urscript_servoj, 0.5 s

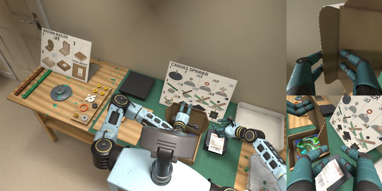R joints 70 67 -84 104 109 -35 44, 539 -169 197, 40 67 -63, 89 -44 9, 28, tips 19 -22 131, 19 22 131, -19 22 131, -19 -22 131. L joints 79 22 -105 115 -3 -95 103, 536 18 258, 98 2 -22, -22 0 -98, 31, tips 19 22 131, 19 -26 132, -19 -25 132, -19 23 131. Torso joints 747. Base. Camera -227 -53 1270, 58 25 -78, 40 -92 0
servoj([1.2193, 1.1701, -1.4579, 1.8230, 1.9025, -0.6048, 0.7710]) # right
rq_move(192) # right
set_thumb([0.019, -0.022, 0.131]) # right
set_index([0.019, 0.022, 0.131]) # right
set_middle([-0.019, 0.022, 0.131]) # right
set_ring([-0.019, -0.022, 0.131]) # right
servoj([1.3861, 0.3756, -1.8306, 2.0157, -0.0578, -1.6616, 1.8050]) # left
rq_move(184) # left
set_thumb([0.019, 0.022, 0.131]) # left
set_index([0.019, -0.026, 0.132]) # left
set_middle([-0.019, -0.025, 0.132]) # left
set_ring([-0.019, 0.023, 0.131]) # left
set_torso([0.747])
set_base([0.000, 0.000, 0.0000])

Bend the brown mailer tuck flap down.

servoj([1.2168, 1.1671, -1.4576, 1.8178, 1.9065, -0.6044, 0.7661]) # right
rq_move(191) # right
servoj([1.1950, 0.2136, -2.1206, 1.6906, -0.7803, -1.9047, 2.0149]) # left
rq_move(199) # left
set_index([0.019, -0.018, 0.130]) # left
set_middle([-0.019, -0.019, 0.130]) # left
set_ring([-0.019, 0.022, 0.130]) # left
set_base([0.000, 0.000, 0.0002])
